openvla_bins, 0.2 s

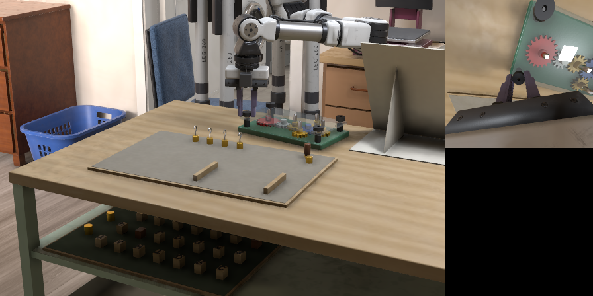R 65 -96 1968, 1 95 32, 99 4 -13, 24. Base. Camera 604, -1 -95 -32

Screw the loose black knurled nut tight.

127 128 128 128 157 138 1 128 128 128
